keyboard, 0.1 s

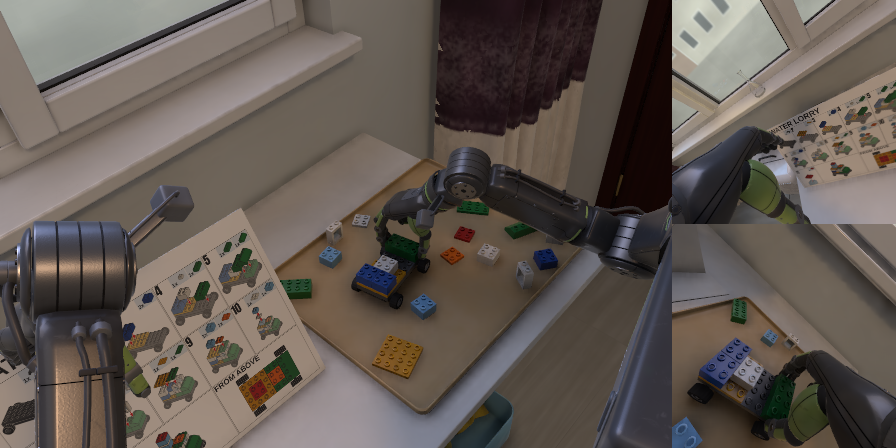R 51 782 782, -2 100 -1, -82 -1 57, 58, tips 16 10 124, 24 83 126, 7 83 125, -10 43 56, -22 41 51. L -278 469 339, 0 100 0, 84 0 -54, 96, tips 15 12 123, 21 -106 124, 4 -106 125, -13 -107 122, -28 -104 102. Base. Camera 835, -6 67 74, 100 9 0

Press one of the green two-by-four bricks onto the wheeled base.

R> z3 thumb 0 -2 0 index 0 2 0 middle 0 2 0
